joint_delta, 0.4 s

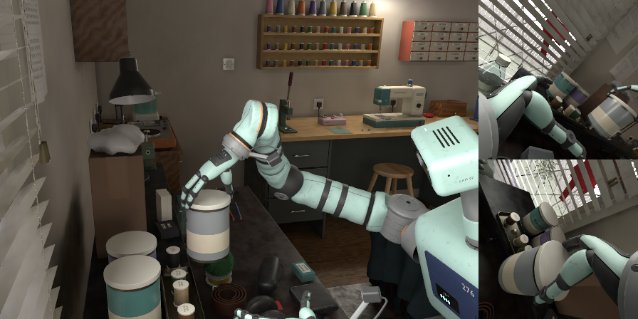R joints 109 57 -32 85 111 -131 65, 640 -209 188, 13 -20 -97, 94 34 5, 81, tips 12 -14 101, 18 91 103, 4 90 106. L joints 63 51 -26 128 39 -51 147, 576 34 100, 22 -98 0, -98 -22 -1, 81, tips 12 28 93, 18 -105 93, 3 -106 95. Torso joints 93. Camera 789 618 539, -24 -92 -29, -97 25 2

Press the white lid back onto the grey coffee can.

R510480535330361562331497t498513503i499489503m500487501 L499500500499499502499500t500500500i500499500
